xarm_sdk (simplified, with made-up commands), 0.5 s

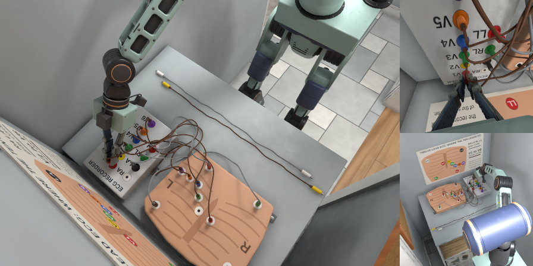R 787 -213 83, 57 9 -81, -15 99 0, 10. Base. Camera 800 171 828, -28 -28 -92, -61 79 -5
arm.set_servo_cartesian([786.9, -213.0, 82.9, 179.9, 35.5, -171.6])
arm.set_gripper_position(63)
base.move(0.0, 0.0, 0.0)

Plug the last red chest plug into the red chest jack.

arm.set_servo_cartesian([784.5, -212.9, 66.2, 180.0, 35.5, -171.6])
arm.set_gripper_position(3)
base.move(0.1, 0.1, 0.0)
